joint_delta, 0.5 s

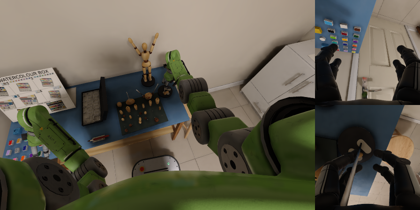R joints 1 39 21 18 151 94 -139, 646 -206 823, 0 -2 -100, 35 -94 2, 28, tips 18 -24 148, 18 20 146, -18 20 146, -18 -20 146. L joints 38 -18 47 82 9 -122 16, 315 550 930, -20 52 -83, -94 -35 1, 124, tips 18 70 146, 18 -70 146, -18 -70 147, -18 70 147. Torso joints 765. Base. Head -10 62. Camera 96 -10 1593, 46 -9 -89, -18 -98 0

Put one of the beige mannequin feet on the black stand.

R500476537509487525496512t500497498i500511500m500511500r500489500 L500500500500500501500500i500499500 B500500500
